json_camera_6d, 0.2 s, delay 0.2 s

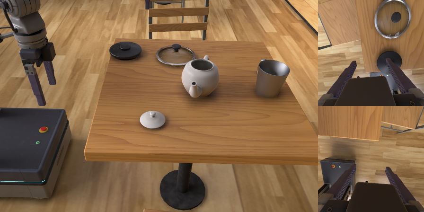R -297 -41 750, -2 77 64, -1 64 -77, 80. L -50 -459 1255, -2 77 64, -1 64 -77, 80. Camera 658, 2 -77 -64
{"right": {"position": [-0.297, -0.041, 0.750], "rotation": [1.000, 0.023, 0.007, -0.010, 0.642, -0.766], "gripper": 0.080}, "left": {"position": [-0.050, -0.459, 1.255], "rotation": [1.000, 0.023, 0.007, -0.009, 0.644, -0.765], "gripper": 0.080}}

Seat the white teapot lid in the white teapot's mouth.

{"right": {"position": [-0.239, -0.055, 0.767], "rotation": [0.998, -0.031, -0.049, -0.018, 0.642, -0.767], "gripper": 0.050}, "left": {"position": [-0.050, -0.459, 1.255], "rotation": [1.000, 0.023, 0.007, -0.009, 0.643, -0.766], "gripper": 0.080}}
